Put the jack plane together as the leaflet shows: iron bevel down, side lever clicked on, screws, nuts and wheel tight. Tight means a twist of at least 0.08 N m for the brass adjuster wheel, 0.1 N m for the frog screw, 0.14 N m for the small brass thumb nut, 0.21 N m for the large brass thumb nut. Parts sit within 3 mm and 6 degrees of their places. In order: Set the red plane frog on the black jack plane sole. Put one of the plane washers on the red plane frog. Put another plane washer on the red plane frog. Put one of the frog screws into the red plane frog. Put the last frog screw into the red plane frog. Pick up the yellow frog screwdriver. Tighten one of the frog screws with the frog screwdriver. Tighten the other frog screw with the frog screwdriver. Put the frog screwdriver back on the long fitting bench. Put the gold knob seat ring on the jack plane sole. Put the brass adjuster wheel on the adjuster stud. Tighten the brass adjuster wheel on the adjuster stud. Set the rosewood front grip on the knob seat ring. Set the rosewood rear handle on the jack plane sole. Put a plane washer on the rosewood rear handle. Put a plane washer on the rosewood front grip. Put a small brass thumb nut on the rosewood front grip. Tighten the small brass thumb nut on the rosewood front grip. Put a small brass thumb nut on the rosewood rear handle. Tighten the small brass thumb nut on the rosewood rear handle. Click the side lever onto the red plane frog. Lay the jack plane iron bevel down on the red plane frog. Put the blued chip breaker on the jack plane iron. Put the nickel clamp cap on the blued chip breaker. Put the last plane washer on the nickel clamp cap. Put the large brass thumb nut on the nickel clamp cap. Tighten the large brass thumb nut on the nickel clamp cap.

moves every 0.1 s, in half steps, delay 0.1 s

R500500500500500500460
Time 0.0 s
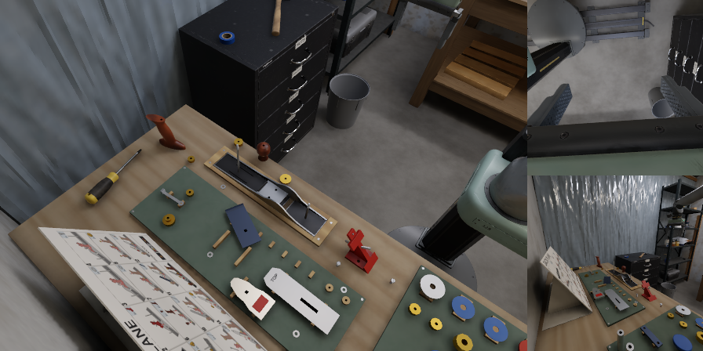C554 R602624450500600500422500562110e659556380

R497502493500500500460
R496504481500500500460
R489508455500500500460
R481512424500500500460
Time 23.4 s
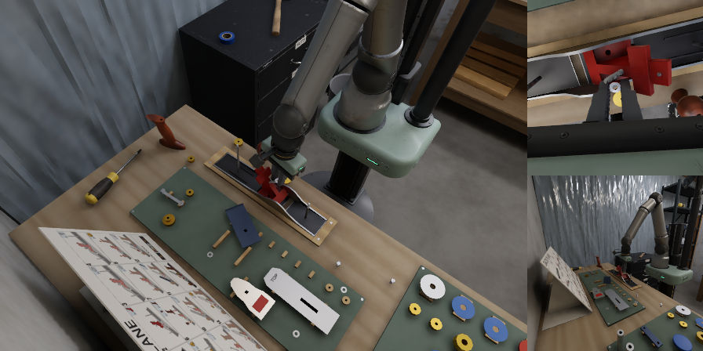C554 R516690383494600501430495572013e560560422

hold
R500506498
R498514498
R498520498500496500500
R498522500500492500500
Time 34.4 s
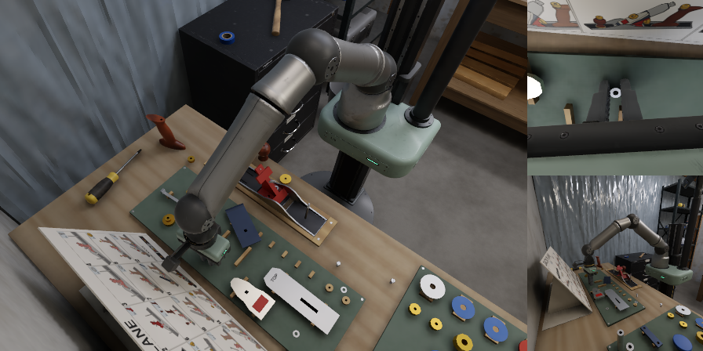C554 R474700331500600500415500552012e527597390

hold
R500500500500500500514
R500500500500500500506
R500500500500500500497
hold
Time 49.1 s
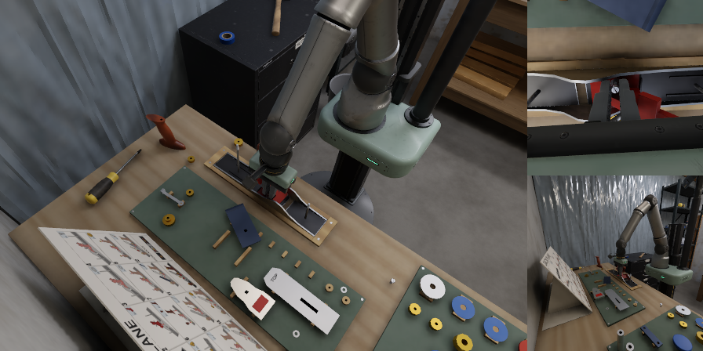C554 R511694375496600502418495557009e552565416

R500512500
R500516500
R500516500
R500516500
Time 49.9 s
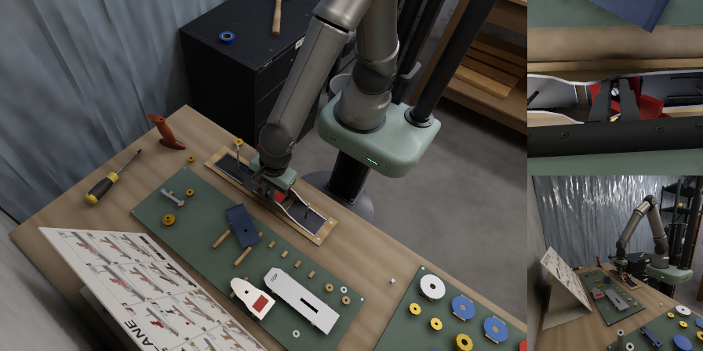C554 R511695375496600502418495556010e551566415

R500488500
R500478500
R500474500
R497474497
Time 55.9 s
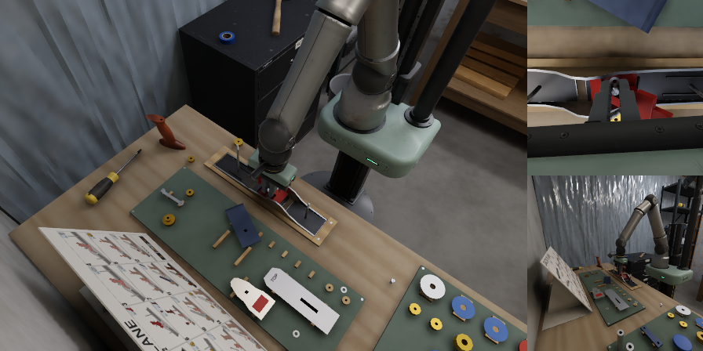C554 R510692375496600502416495554009e553564417

R500512500
R500510500
R502508500
R502510500
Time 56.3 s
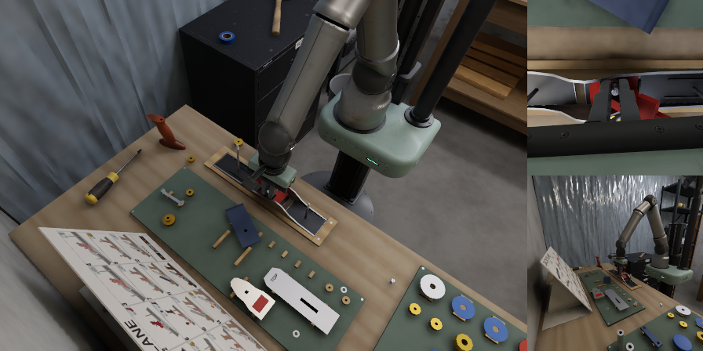C554 R510694376496600502416495554009e551565416

R500500500
hold
hold
R502500500
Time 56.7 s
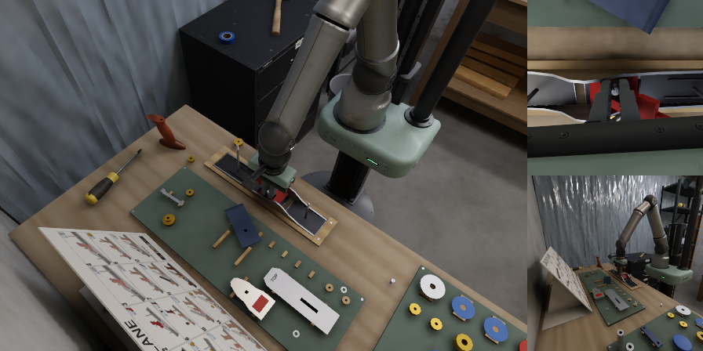C554 R510694376496600502416495554009e551565416

hold
hold
R500488500
R500476500
R500472498
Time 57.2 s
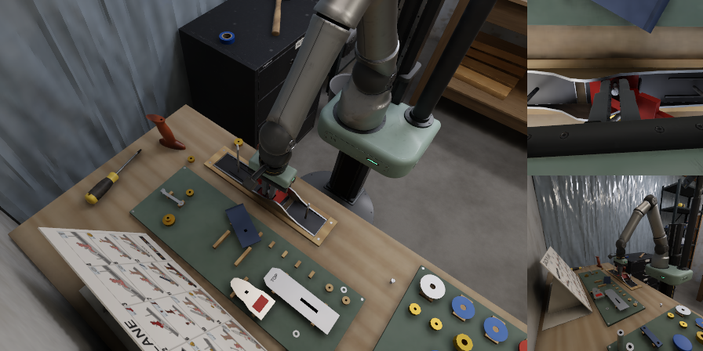C554 R510693376496600502416495554009e552565416

R497476495
R485484483
R476492470
R473496465
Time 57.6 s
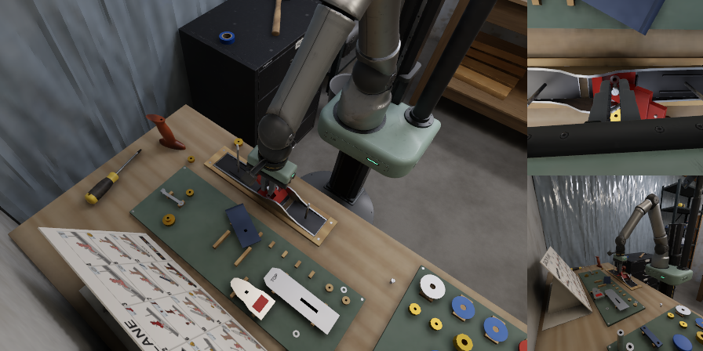C554 R509688374496600502416495554009e554564418

R476498468500502500500
R486498481
R495500495500500500500
hold
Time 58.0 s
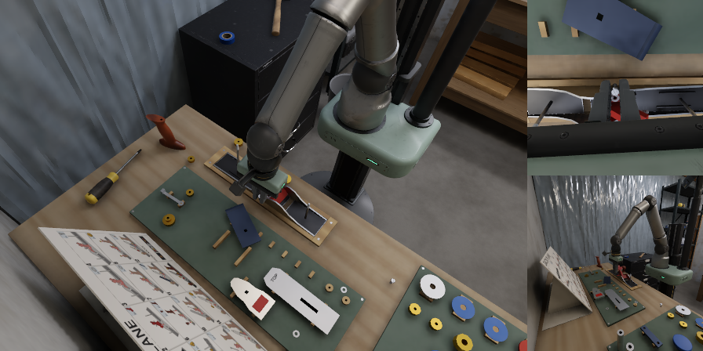C554 R504688367496600503417495555009e551566414

hold
R518500522
R534504542
R530514539500498500500
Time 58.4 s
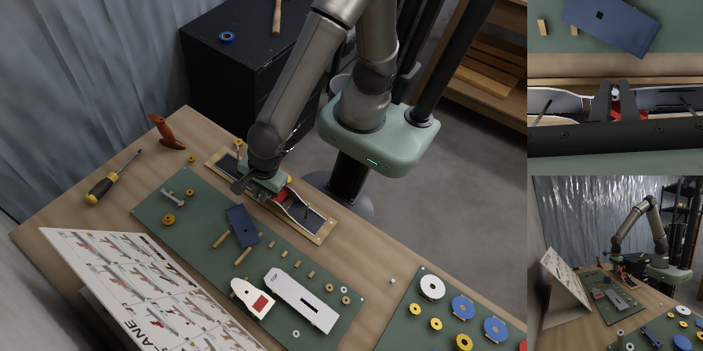C554 R506688369496600503416495555009e552565415

R517526524502498500500
R508518510
R503506503
hold
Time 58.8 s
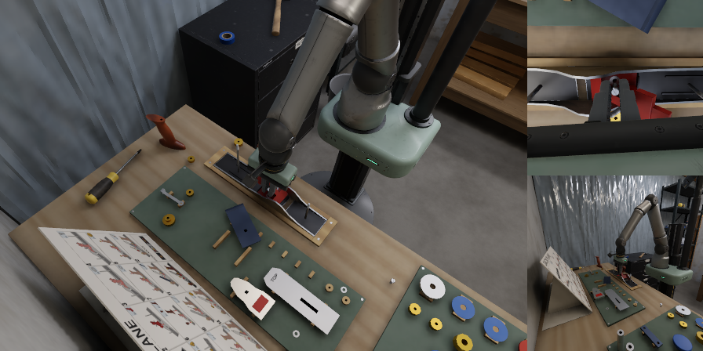C554 R510691375496600503416495554009e553564417

hold
hold
R500504500
R500510500
R500512500
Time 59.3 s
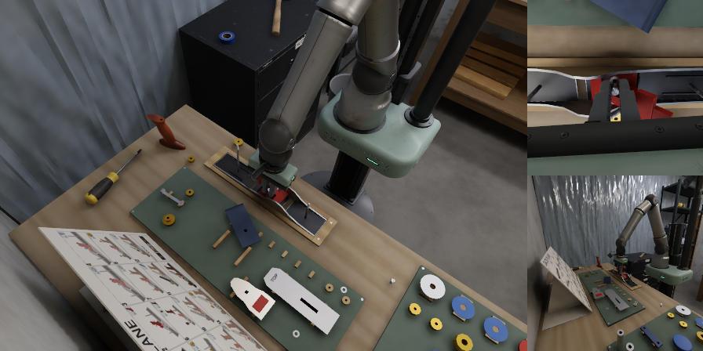C554 R510692375496600503416495554009e553564417

R500510500
R500510500
R500510500
R500508502
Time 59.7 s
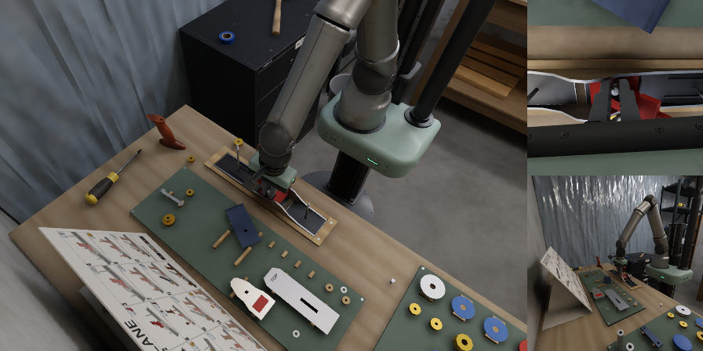C554 R510695375496600503416495554009e552565415

R500508500
R500508500
R500508500
R500508500
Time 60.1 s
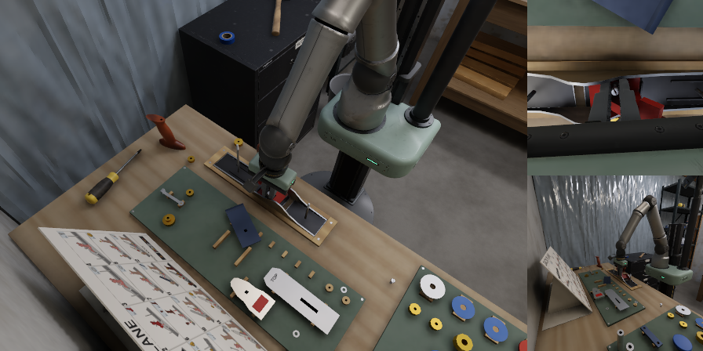C554 R510696376496600503416495554009e551566414

R500508500
R500500500500500500500
hold
hold
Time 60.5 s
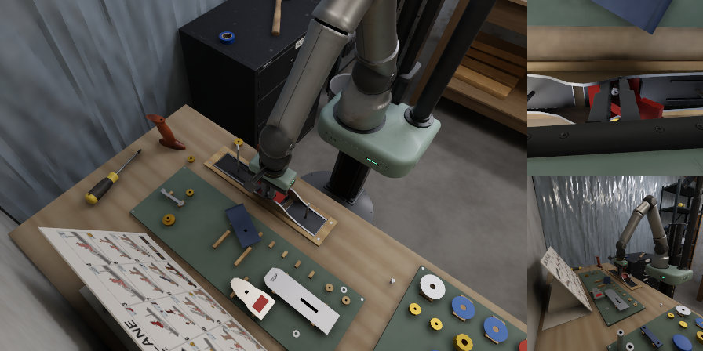C554 R510697376495600503416495554009e551566414

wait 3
R500498500
R500490500498500498500
R500480500
R500474500500500500500
R500474498
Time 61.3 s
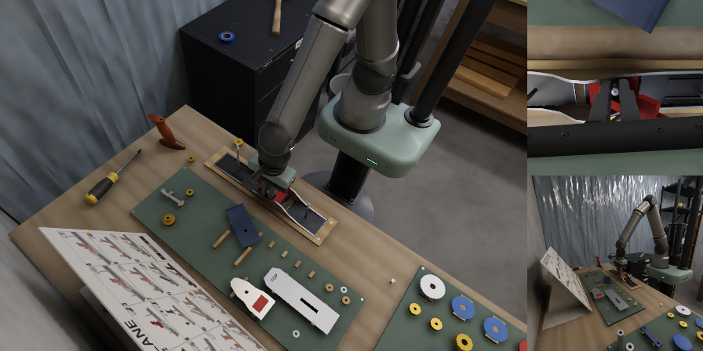C554 R510694376496600502416496554009e551565416

R498474498
R493478492
R486486481
R478494471500500498500
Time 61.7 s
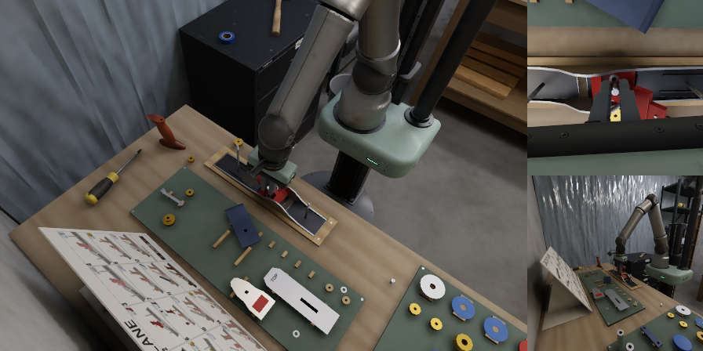C554 R510689375496600502416495554009e554563418

R475498466
R476498470
R487498483498500500500
R495500495
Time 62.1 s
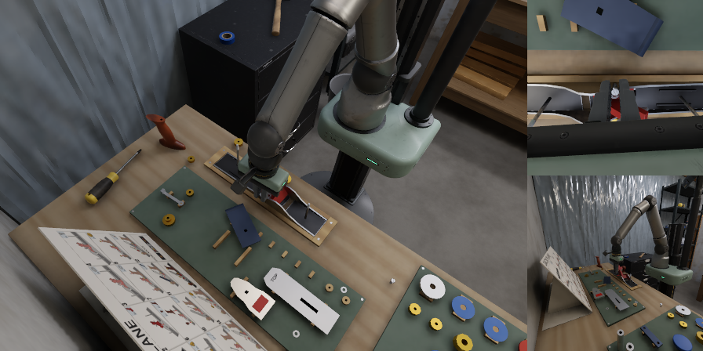C554 R504688368497600503416496554009e550566415

hold
hold
R518500522
R534504540502500502500
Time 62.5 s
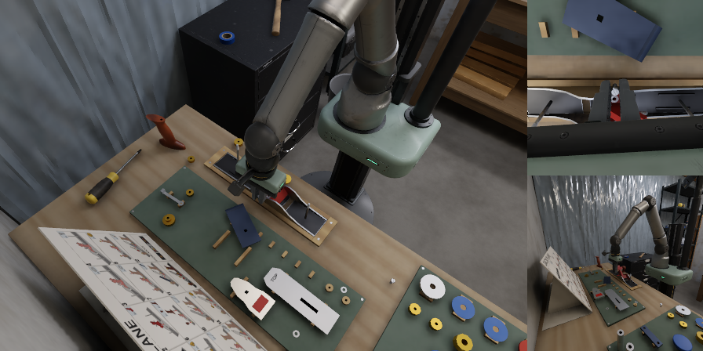C554 R504688367497600502416497554009e550566414

R533516538
R519526525
R507518514
hold
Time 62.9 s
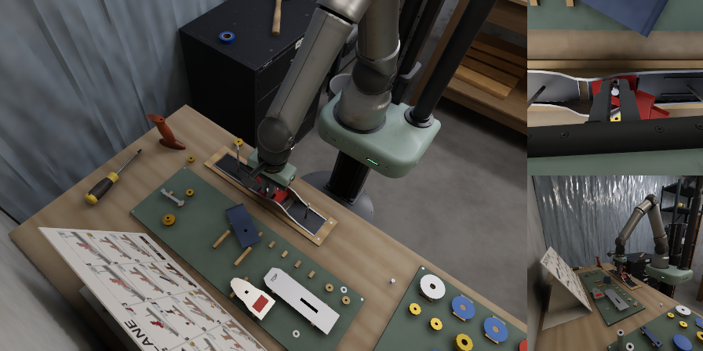C554 R510691375496600503416495554009e553564417

hold
hold
R500504500
R500508500
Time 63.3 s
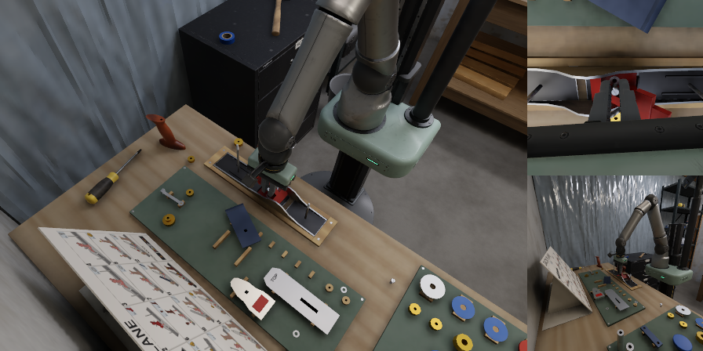C554 R510691375496600503416495554009e553564417

R500510500
R500512500
R500512500
R500510500
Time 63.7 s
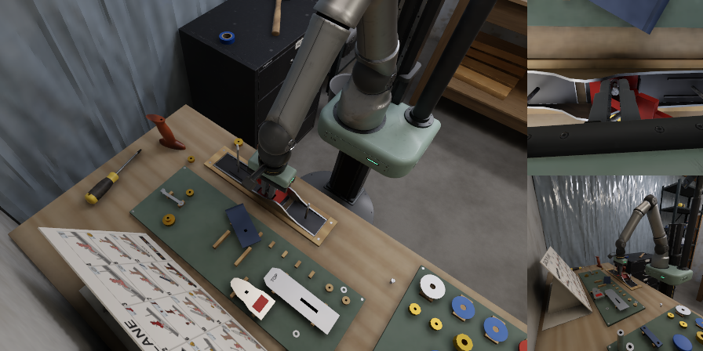C554 R510694375496600503416495554009e552565416

R502508500
R502512500
R500500500
hold
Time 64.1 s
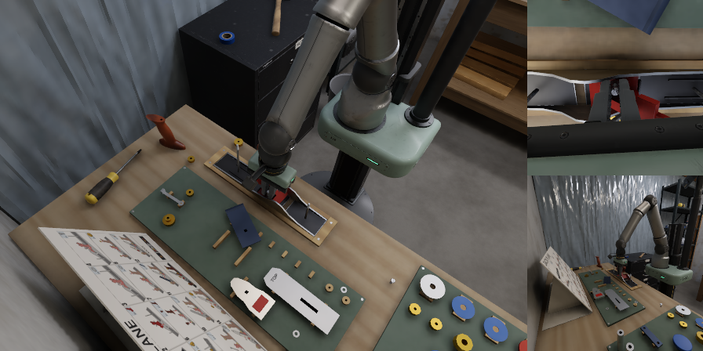C554 R510694375496600502416496554009e551565416

hold
hold
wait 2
R502488500
R502478500
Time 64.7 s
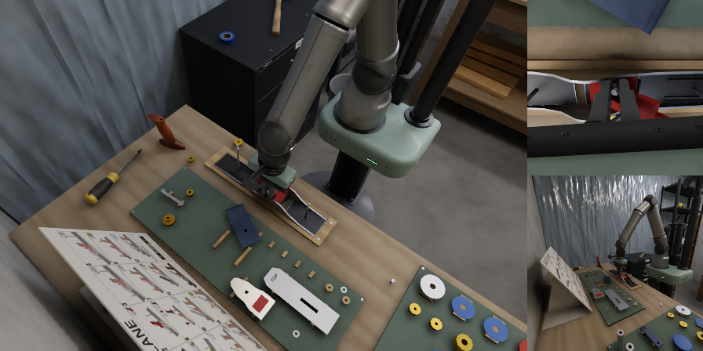C554 R510694375496600503416495554009e551565415

R500474500
R495476495
R485482483
R478490471
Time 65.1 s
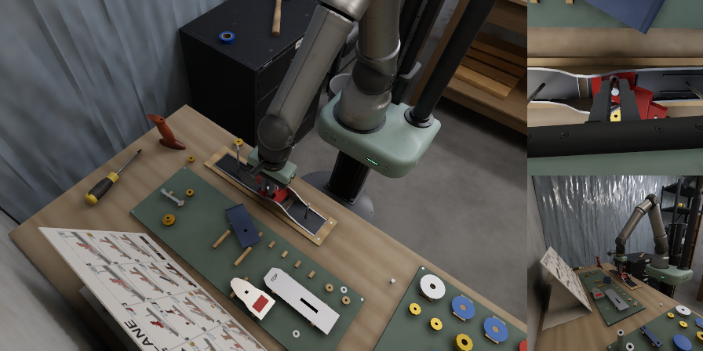C554 R510689375496600503416495554009e554564418

R475496466
R476498468
R486500481
R495500495
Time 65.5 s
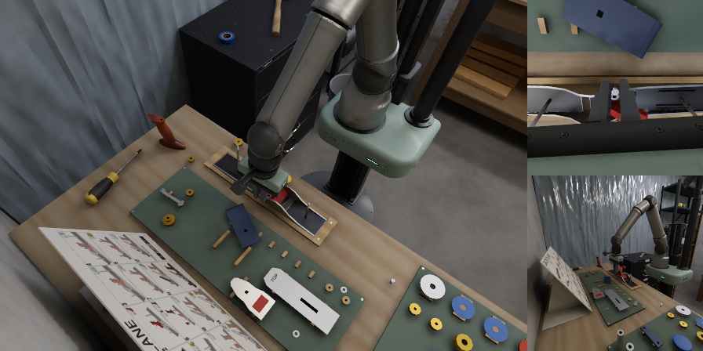C554 R504688368496600503416495554009e551566415

hold
hold
R516500520500502500500
R530502539500504500500
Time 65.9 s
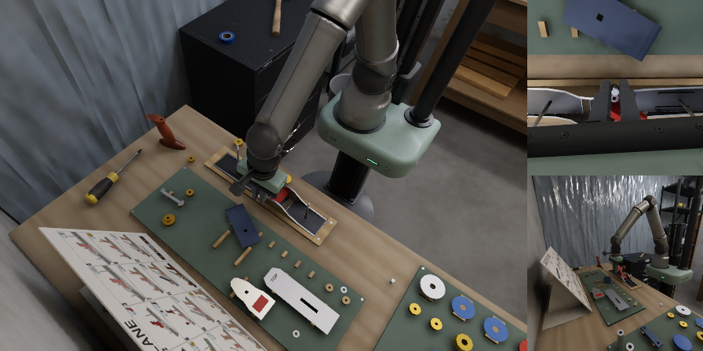C554 R504688368496600503416495554009e550566414

R530508539500504502500
R519518527
R510522512
R503522505
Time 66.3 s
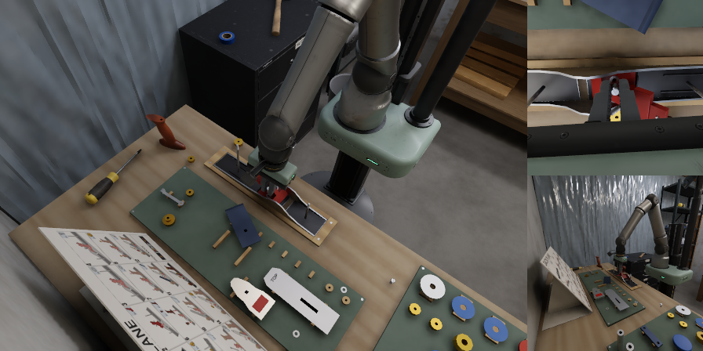C554 R510690375495600502417495556009e554564418

R502518502
R502510502
R500506500
R500508500
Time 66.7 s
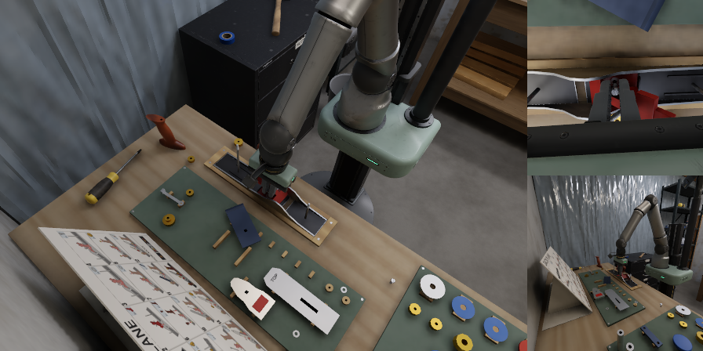C554 R510693376496600503417495556009e552565416

R500508500
R500506500
R500504500
hold
